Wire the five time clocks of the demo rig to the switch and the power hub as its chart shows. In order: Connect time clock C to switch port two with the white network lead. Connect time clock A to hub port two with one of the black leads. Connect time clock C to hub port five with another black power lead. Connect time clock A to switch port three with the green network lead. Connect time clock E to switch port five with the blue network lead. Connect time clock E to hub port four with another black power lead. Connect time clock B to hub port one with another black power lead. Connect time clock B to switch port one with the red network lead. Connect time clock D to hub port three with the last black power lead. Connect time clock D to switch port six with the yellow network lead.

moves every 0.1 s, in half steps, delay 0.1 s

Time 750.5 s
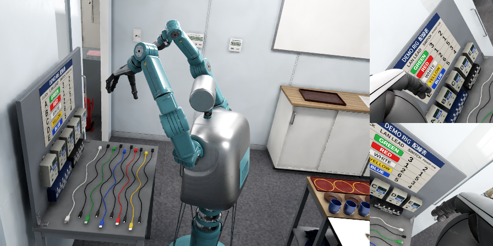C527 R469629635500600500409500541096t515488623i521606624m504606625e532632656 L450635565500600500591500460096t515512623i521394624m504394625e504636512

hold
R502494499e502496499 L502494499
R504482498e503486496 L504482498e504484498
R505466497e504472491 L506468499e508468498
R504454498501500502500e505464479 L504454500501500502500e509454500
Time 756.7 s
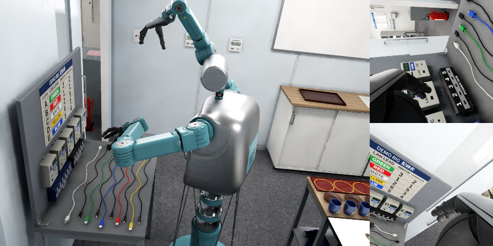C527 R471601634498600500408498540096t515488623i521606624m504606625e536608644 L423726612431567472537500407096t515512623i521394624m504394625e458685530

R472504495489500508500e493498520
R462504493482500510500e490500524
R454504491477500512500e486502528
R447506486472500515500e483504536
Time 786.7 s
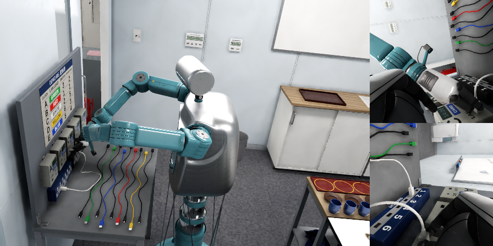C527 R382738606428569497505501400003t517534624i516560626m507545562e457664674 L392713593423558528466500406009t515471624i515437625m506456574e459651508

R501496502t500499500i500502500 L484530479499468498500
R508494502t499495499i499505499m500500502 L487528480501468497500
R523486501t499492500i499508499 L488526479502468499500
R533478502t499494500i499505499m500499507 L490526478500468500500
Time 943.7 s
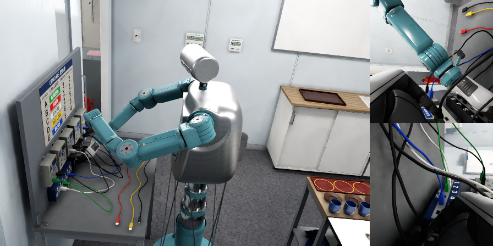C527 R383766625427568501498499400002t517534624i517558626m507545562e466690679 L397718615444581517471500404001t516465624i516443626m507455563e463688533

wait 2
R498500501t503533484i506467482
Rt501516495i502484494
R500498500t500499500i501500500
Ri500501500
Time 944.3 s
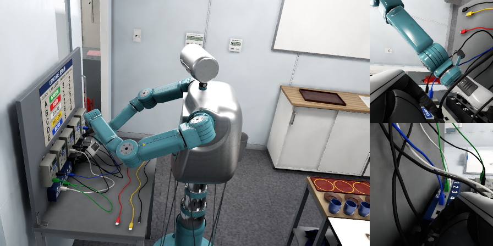C527 R383766624426568501498499400003t516533625i516558626m507545562e466690680 L397718615444581517472500404001t516465624i516443626m507455563e463688533

R501496502t501499500i500502500
R507492501t500499500i499502500 L501502497
R522484499t500497499i500503499 L505506488500496504500
R538472499t499494499i499506499m500499505 L510514476502492508500
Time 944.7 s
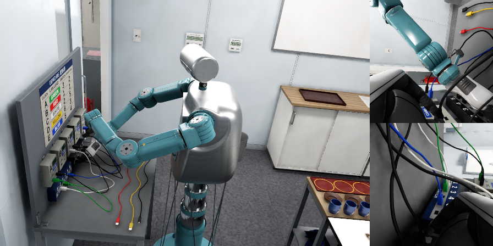C527 R384765625426568501498500400007t517531625i516562626m507545562e466690682 L397719614443581517472500404001t516465624i516443626m507455563e463688533

R554452498t499495500i499505500m500499504 L515522465503486510500
R563434495499496503500t499497500m500499508 L516528455502484512500
R567426489500488504500t499500500m500500507 L514532447502482512500
R565422481500484504500 L509534445502482512500
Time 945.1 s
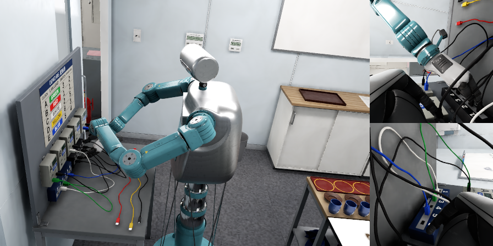C527 R396754624425567500500500400014t516526624i515567626m507543569e470688695 L400724606435575512482500402001t516465624i516443626m507455563e468693524

R557420471500482504500 L499536444502484512500
R546420463500480504500m500500502 L489538447501484511500
R530418454498480505500 L479534452500486509500
R511420446498480505500 L472530461500488509500
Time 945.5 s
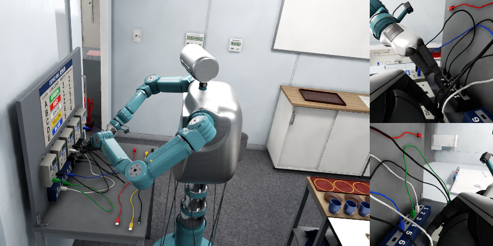C527 R407736617423563490513500401014t515527624i515567626m507544573e471678704 L399731594428570504494500400001t516465624i516443626m507455563e475699514

R493422438498480505500 L468528467499492507500
R479424436498480505500 L470526475
R463434445499480503500 L471520484
R453444455499482503500 L471512493
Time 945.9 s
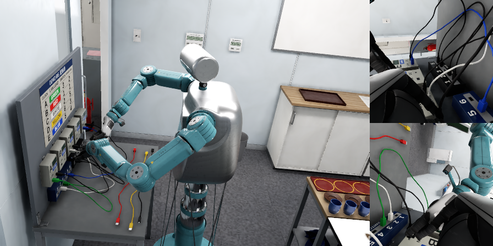C527 R405719604423560478527500404013t515527624i515566625m507544574e465663697 L392737587426567501499500400001t516465624i516443626m507455563e477701513

R448454467498484505500 L475506500t501492498i501510496
R454468479498486505500 L479504500500498500500t501494499i501508497
R474482489499492503500
Lt501492498
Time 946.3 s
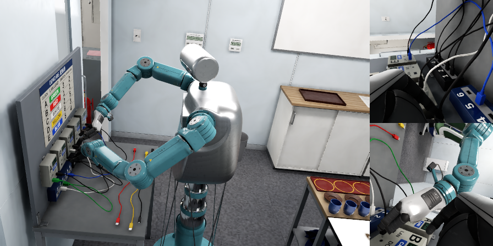C527 R395711597424557469538500407013t515527624i515567626m507544574e460646683 L387738587426567501499500400002t515466624i516444625m507455563e475699516

hold
hold
R500500500 L496500502500498496500
L493498504501494493500
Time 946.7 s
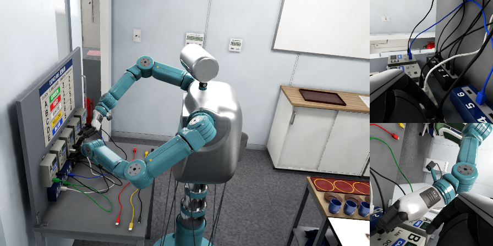C527 R395710597424557469538500408013t515527624i515567626m507544574e460645681 L387738587426567500499500400002t516466624i516444625m507455563e474699516

L492498502501496493500
L494500501
L494500501
L493500499500502500500
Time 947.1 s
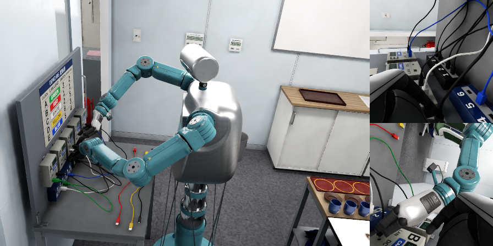C527 R395710597424557469538500408013t515527624i515567626m507544574e460645681 L386738588429570499502500400002t516466624i516444625m507455563e473698518

L493500499
L492498498500504500500
Lt500491497i501509497
Lt500489496i501510496
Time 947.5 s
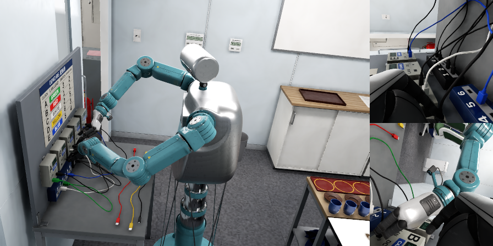C527 R395710597424557469538500408013t515527624i515567626m507544574e460645681 L385738587429570501499500400001t516466624i516444625m507455563e472697519

Lt500487496i502512496
Lt500486496i502513495
Lt501481493i503518492
L495502498495506503500t502471488i505528486m500500501
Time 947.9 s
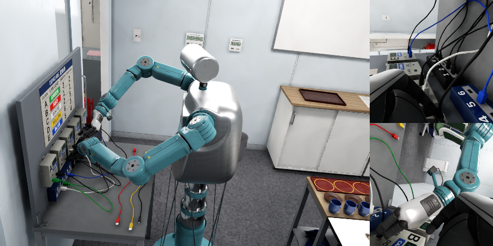C527 R395710597424557469538500408013t515527624i515567626m507544574e460645681 L385738587429570501499500400001t516465624i516444625m507455563e472697519

L490502499490512503500t503469486i506530484
L487500498491510500500t503469485m499500500
L485498497494508501500m500500499
L485500497i506530483
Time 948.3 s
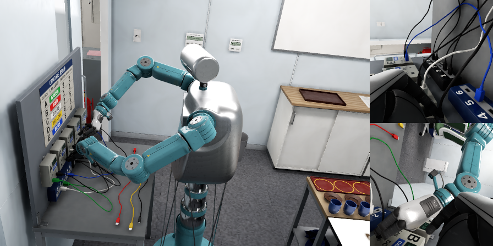C527 R395710597424557469538500408013t515527624i515567626m507544574e460645681 L384738587428570502493495400000t517464624i517444625m506455563e471696520

L484500495
L482498496
hold
L486500499
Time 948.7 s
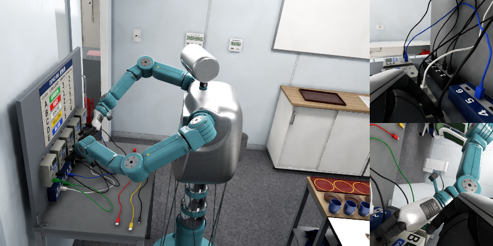C527 R395710597424557469538500408013t515527624i515567626m507544574e460645681 L383738587428570502491494401000t517464624i516444625m507455563e470695520

L487500500
L486502499t500470486
L486502496
hold
L485500494500498500500
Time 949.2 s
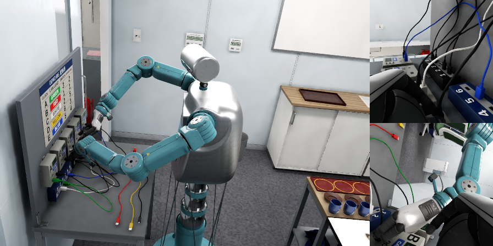C527 R395710597424557469538500408013t515527624i515567626m507544574e460645681 L382738587428570502491494401000t518464624i516444625m507455563e469695521

L489500497503496501500
L495500498505492502500
L496500500505488502500
L496500500505488502500
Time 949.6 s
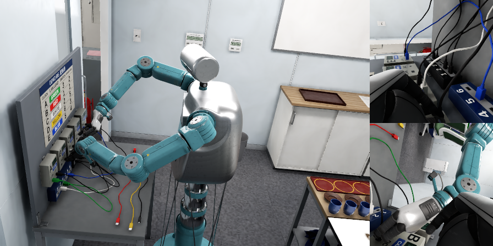C527 R395710597424557469538500408013t515527624i515567626m507544574e460645681 L383738587428570501495497400000t517464624i516444625m507455563e470695521

L496500500504492500500
hold
hold
R518504508 L496498500t501477490i505524488
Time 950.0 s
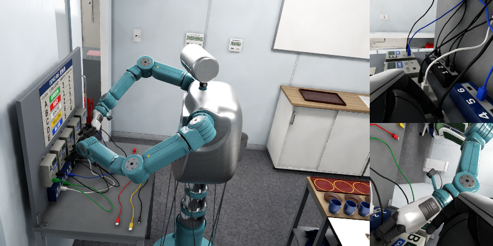C527 R395710597424557469538500408013t515527624i515567626m507544574e460645681 L383738587429570500499499400000t516465624i516444625m507455563e471697520

R539510517 Lt500492498i501509497
R548514526500504500500 Lt500501500i500499500
R544518531499512498500 L497496499t500501500
R527518533499520498500 L499496498t500501500i500498500
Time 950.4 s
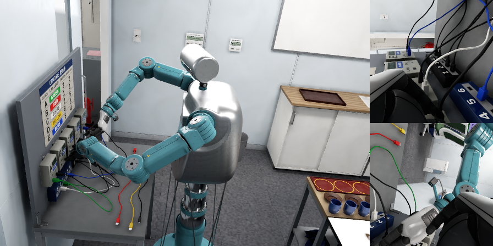C527 R403712601423557471536500407013t515527624i515567626m507544574e462649690 L383738588429570500499499400003t516467624i516443625m507455563e471697520

R509518536501528497500 L504492500t500501500i500498500
R502520538501530497500 L521486500t499505500i499494500m500500502
R503522539502532499500 L533478498500498500500t499506500i499492500
R504522541502532499500 L533472486500490500500m500501507
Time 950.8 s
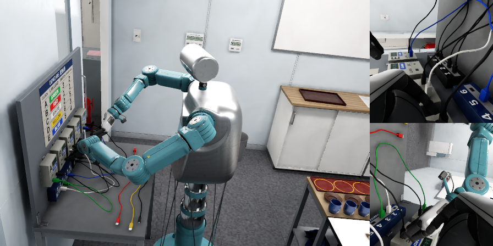C527 R405717610420559487516500401013t515527624i515567626m507544574e467663701 L385735587428570499500499400008t516470624i516438625m507455564e471696519

R504522541499532498500 L527468478500480500500m500501504
R506526540499532498500 L522470470500472500500m499501507e518506474
R508528539499534498500 L522478465500468500500m499500505e520512478
R511528537499532498500 L525492466501466502500m500500505
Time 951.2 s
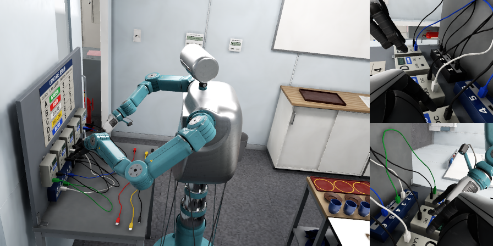C527 R407722619420560506492500400013t515527624i515567626m507544574e471675705 L391729582429570488515499401013t515473624i515433625m506457571e475698512

R512528539500532500500 L527504467501466502500
R513528541502532499500 L531510469498466501500
R515530540501532497500 L531514469498466501500
R518530541499532498500 L533516468500466500500
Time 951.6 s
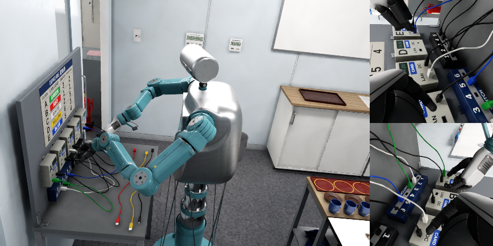C527 R409728628425561525469500405013t515527624i515567626m507544574e475683707 L397730574434569471540499408014t515474624i515433625m507457574e481703510

R519532540499532498500e513526500 L536518466500466500500
R522530540499532498500e513524500 L539520467498466501500
R527530540499532498500e513526500 L542522468499466503500
R529532541499534498500e515526499 L544522469498466501500
